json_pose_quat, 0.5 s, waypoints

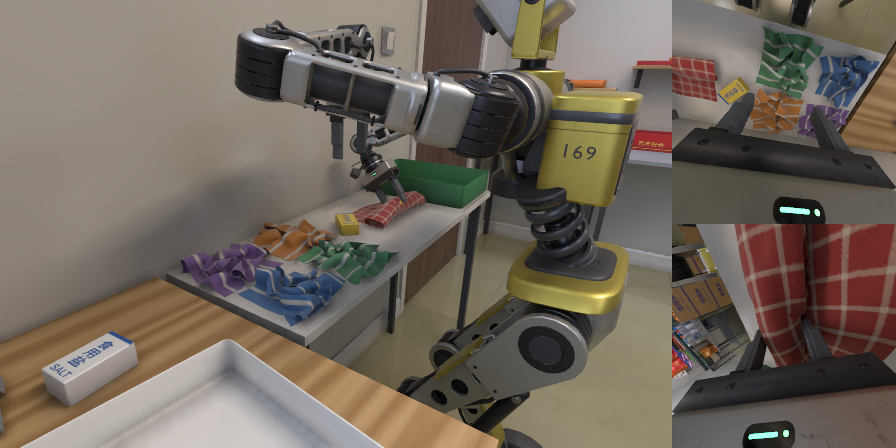R 424 -250 33, -62 -2 -78, 78 3 -62, 49. L 352 96 252, 0 0 -100, -4 100 0, 79. Base. Camera -150 805 413, 57 -75 -35, -79 -61 1
{"right": {"position": [0.424, -0.250, 0.033], "rotation": [0.229, -0.656, -0.679, 0.236], "gripper": 0.049}, "left": {"position": [0.352, 0.096, 0.252], "rotation": [0.001, 0.019, -1.000, -0.001], "gripper": 0.079}, "base": [0.000, 0.000, 0.000]}

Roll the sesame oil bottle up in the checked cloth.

{"right": {"position": [0.426, -0.251, 0.039], "rotation": [0.230, -0.656, -0.678, 0.238], "gripper": 0.071}}
